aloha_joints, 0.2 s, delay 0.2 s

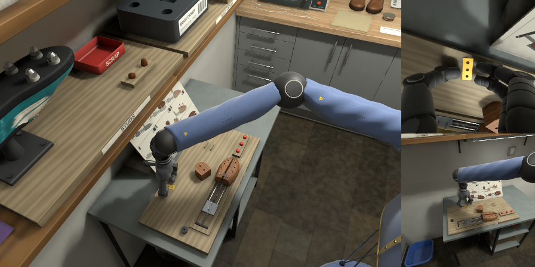R joints 108 -5 -130 53 -66 39 -133, 980 81 38, 1 0 -100, 23 -97 0, 27, tips 0 -26 159, 15 24 160, -15 24 160. Torso joints 552. Base. Camera 536 659 1150, 29 -60 -74, -91 -41 -3
[1.891, -0.089, -2.270, 0.922, -1.145, 0.675, -2.324, 0.18, 0.000, -0.026, 0.159, 0.015, 0.024, 0.160, -0.015, 0.024, 0.160, 0.552, 0.000, 0.000, 0.000]

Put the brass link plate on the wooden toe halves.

[1.883, -0.087, -2.269, 0.925, -1.138, 0.665, -2.320, 0.09, 0.000, -0.020, 0.159, 0.015, 0.015, 0.160, -0.015, 0.016, 0.160, 0.552, 0.000, 0.000, 0.000]
